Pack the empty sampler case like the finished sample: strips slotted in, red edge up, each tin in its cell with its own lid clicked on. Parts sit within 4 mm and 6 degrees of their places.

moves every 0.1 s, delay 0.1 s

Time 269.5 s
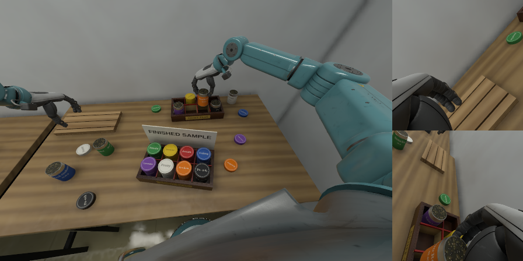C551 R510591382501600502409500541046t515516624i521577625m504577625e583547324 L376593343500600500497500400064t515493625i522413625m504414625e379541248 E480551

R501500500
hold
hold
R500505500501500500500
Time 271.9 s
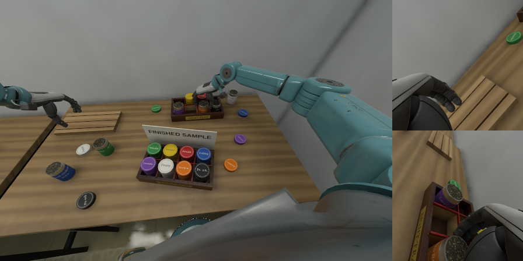C551 R510611383502600504409500541060t515509624i521584625m504585625e582554323 L376594344500600500497500400064t515493625i522413625m504414625e379541248 E480551

R509472491500495500500t500496500i500504500m501504500
R518476482500491500500i500504500
R528488472499486500500e532492487
R534501466498482500500
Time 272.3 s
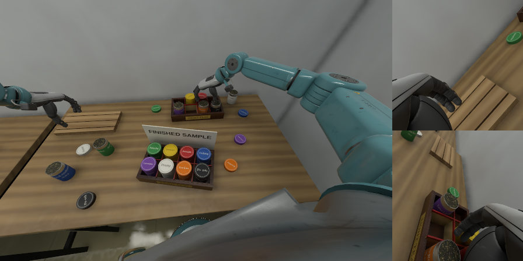C551 R514602379501600504406500535066t515506624i521588625m504588625e588551321 L376594344500600500497500400064t515493625i522413625m504414625e379541248 E480551

R537508463498480500500
R537510462498480500500
R538509462498480500500
R538509462498480500500
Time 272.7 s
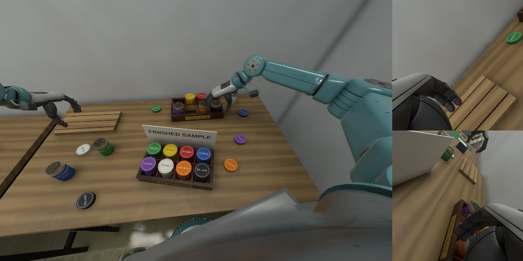C551 R528603364501600503400500509068t515505624i521589625m505588625e602551313 L376594344500600500497500400064t515493625i522413625m504414625e379541248 E480551

R537510462498480499500
R536510463498480499500
R534512466498480500500
R530515470498482500500
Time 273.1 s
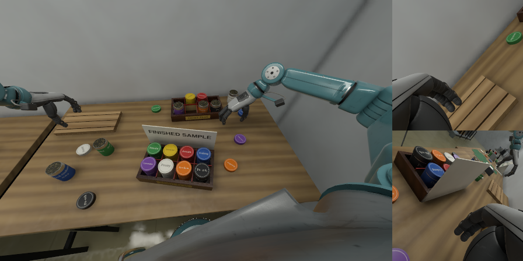C551 R545608347501600502403501477068t515505624i521589625m505588625e615549302 L376594344500600500497500400064t515493625i522413625m504414625e379541248 E480551

R521519480499489500500
R511520490
R503514496
R501506499
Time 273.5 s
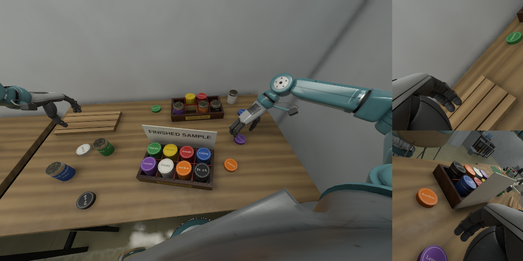C551 R553614340500600501407500464068t515505624i521589625m505588625e618549299 L376593344500600500497500400064t515493625i522413625m504414625e379541248 E480551

hold
hold
hold
R500504500
R500508499
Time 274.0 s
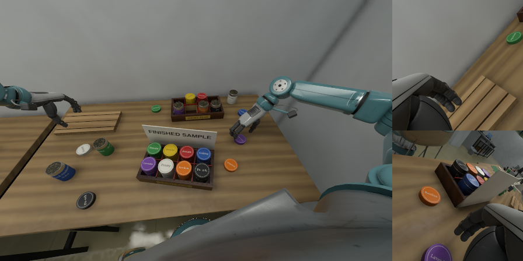C551 R553616340500600501406500465068t515505624i521589625m505588625e618550298 L376593344500600500497500400064t515493625i522413625m504414625e379541248 E480551

R500510499e498500503
R500509500
R500509500
R500510500
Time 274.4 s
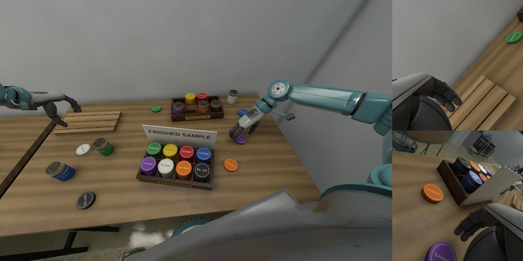C551 R553619339500600500407500465068t515505624i521589625m505588625e617550299 L376593343500600500497500400064t515493625i522413625m504414625e379541248 E480551

R500510500
R500509500t500503500i500497500m500497500
R500509500t500508500i500491500m500492500
R500509500t500501500i500499500m499500500
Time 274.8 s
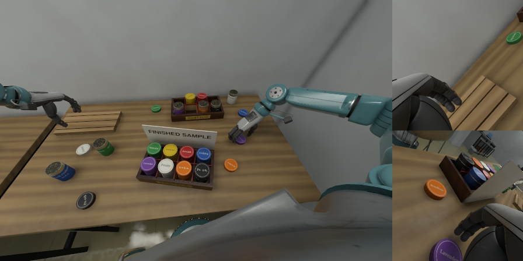C551 R553623339500600500406500465067t515506624i521588625m505588625e616551299 L376593343500600500497500400064t515493625i522413625m504414625e379541248 E480551

R500506500t501506500i500497500m500498500
Rt500501500i500498500m500497500
Rt500504500i500495500m500495500
Rt500504500i500495500m500495500
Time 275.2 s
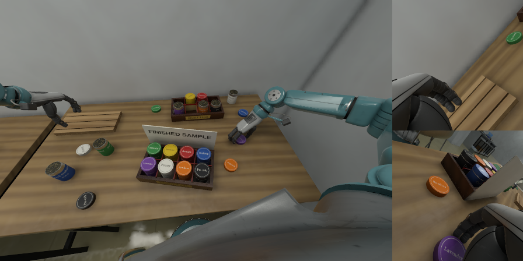C551 R553625339500600501406500465056t515512625i521583625m504583626e616552300 L376593343500600500497500400064t515493625i522413625m504414625e379541248 E480551

Ri500495500m500495500
R500499500t500499500i500499500m500499500
R500494500t500506499i500496499m500499499
R500489500t501514498i500493499m500497499
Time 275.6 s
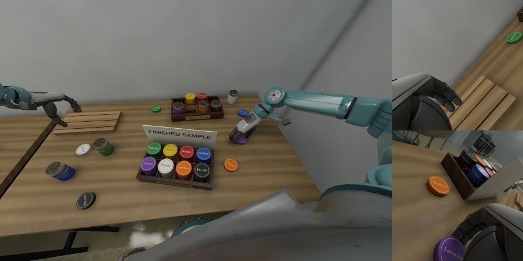C551 R553625339500600501406500465051t515512625i521579625m504579626e616552300 L376593343500600500497500400064t515493625i522413625m504414625e379541248 E480551

R501486500t501518498i500490499m500495499
R501485500t501516498
R500485500t501516498i499488499m500492499
R499487500499500500500t501514498i499489499
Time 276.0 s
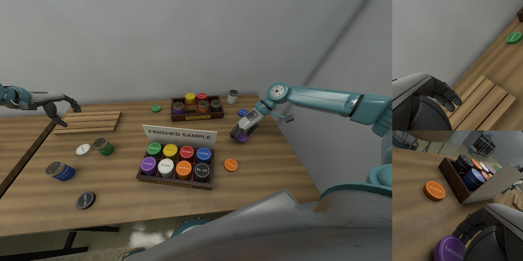C551 R553620339500600501406500465048t515516624i522579625m504579625e617550299 L376593343500600500497500400064t515493625i522413625m504414625e379541248 E480551

Rt500512499i499490499m500493499
R500498500t500511499i500492499m500495499
Rt500510499i500493499m500496499
Rt500509499i500495499m500497499
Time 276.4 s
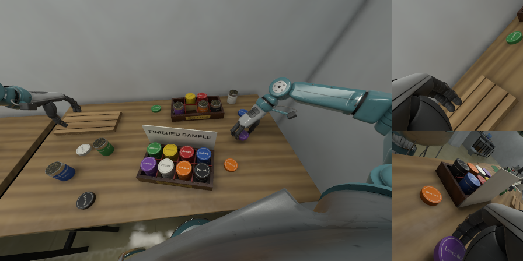C551 R553617339500600500406500465048t515514625i521577626m504578625e617549299 L376593343500600500497500400064t515493625i522413625m504414625e379541248 E480551

Rt500508499
R495498503500501500500t500507499i500496499
R486496508500504500500t500508499
R474493514500508500500t500511499i500494500
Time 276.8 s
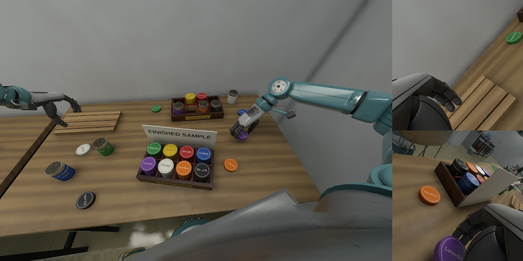C551 R552616340500600500406500466048t515514624i521578625m504578625e617550299 L376593343500600500497500400064t515493625i522413625m504414625e379541248 E480551

R464491520500511500500t500512498i499493499m501496499
R458489523501512501500t500513498
R455488525501513501500t500512498e476503522
R454488525501514501500t500511499e473501523
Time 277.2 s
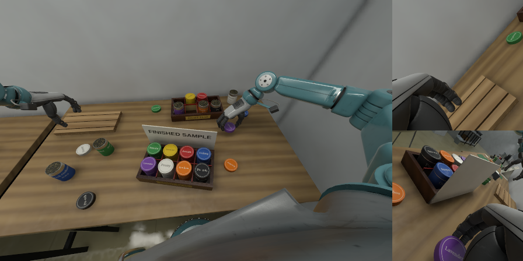C551 R534612350499600500401500483048t515515624i521578625m504578625e608553308 L376593343500600500497500400064t515493625i522413625m504414625e379541248 E480551

R454488525501514500500
R455489524500514501500
R454488525500514501500
R454488525501514501500
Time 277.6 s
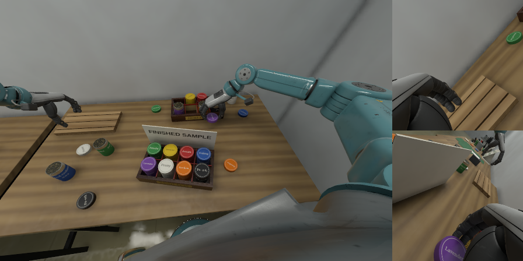C551 R517608359499600500400499501048t515514624i521578625m504578625e598553315 L376594344500600500497500400064t515493625i522413625m504414625e379541248 E480551

R454488525501514501500
R455488525501514501500
R455488525501514500500e459493515
R455488524501514500500e457490513
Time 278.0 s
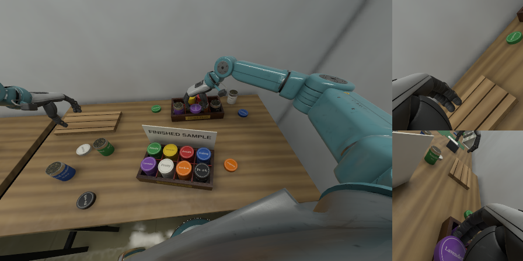C551 R498603369498600500402498521048t515514624i521578625m504578625e582553323 L376594344500600500497500400064t515493625i522413625m504414625e379541248 E480551

R456489524501513501500e456490510
R463490520501511501500
R472493516501509500500
R483496510501506500500
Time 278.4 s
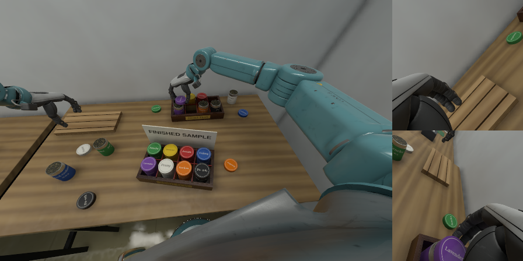C551 R481598378498600501407498538048t515514624i521578625m504578625e564549328 L376594344500600500497500400064t515493625i522413625m504414625e379541248 E480551

hold
hold
hold
R500500500
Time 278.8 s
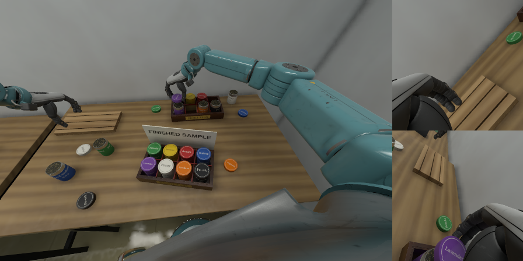C551 R478598380498600502409497541048t515514624i521578625m504578625e559548328 L376594344500600500497500400064t515493625i522413625m504414625e379541248 E480551

R500501500
R500504500
R500507500501500500500
R500509500
R500509499
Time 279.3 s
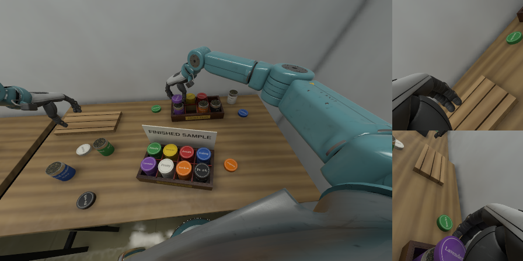C551 R478599380498600502409497541048t515514624i521578625m504578625e559549328 L376594344500600500497500400064t515493625i522413625m504414625e379541248 E480551

R500508499
R500507500
R500507500
R499507500
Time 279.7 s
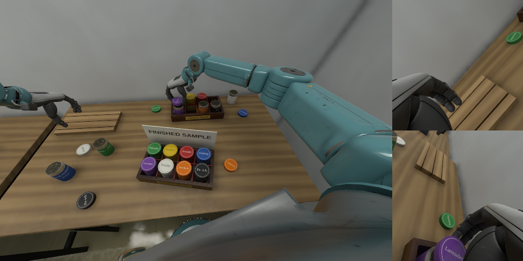C551 R478603380498600503409497541048t515514624i521578625m504578625e559551328 L376594344500600500497500400064t515493625i522413625m504414625e379541248 E480551

R500507500
R500507500
R500507500
R500506500
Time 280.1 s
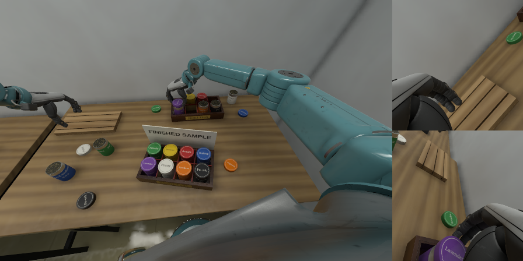C551 R478605380498600503409497541048t515514624i521578625m504578625e558552327 L376594344500600500497500400064t515493625i522413625m504414625e379541248 E480551

R500506500
R500506500
R500504500
hold
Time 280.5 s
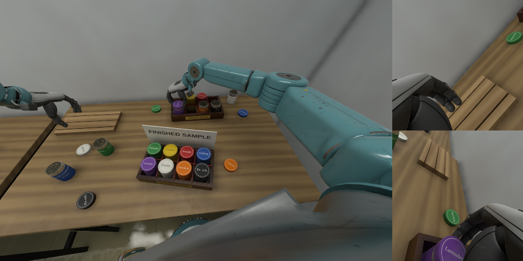C551 R478608380498600503409497541048t515514624i521578625m504578625e558554327 L376594344500600500497500400064t515493625i522413625m504414625e379541248 E480551

hold
R500501500t501515498i500491499m500495499
R500503500t502526495i500484497m500491498
R500505500t503536490i500477495m500488497
R500506500m500487497
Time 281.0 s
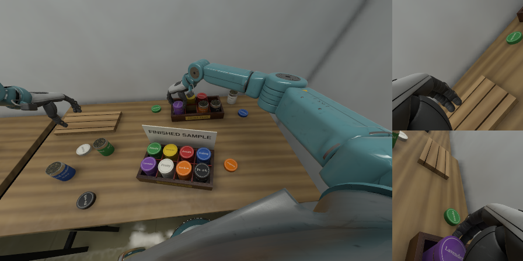C551 R478609380498600503409497541047t515515624i521577625m504578625e558554327 L376594344500600500497500400064t515493625i522413625m504414625e379541248 E480551

R500508500t503536490i499477495
R500510500m500486497
R500513500
R500515500
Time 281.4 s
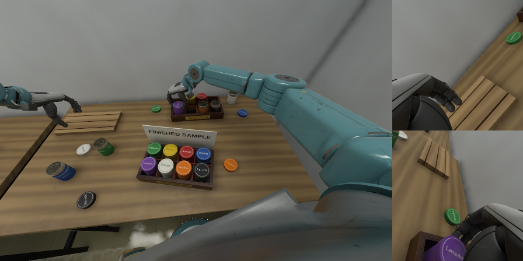C551 R478610380497600503409496541046t515516624i522576625m504577625e557555327 L376594344500600500497500400064t515493625i522413625m504414625e379541249 E480551

R501515499
hold
R501510500
R501506500
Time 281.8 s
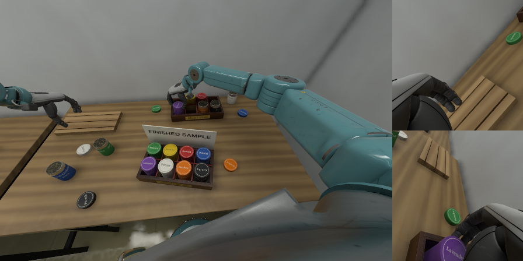C551 R477610381497600504409496541045t515515624i522575625m503576625e557555327 L376594344500600500497500400064t515493625i522413625m504414625e379541249 E480551

R501502500
R501499500
R501495500
R500493499
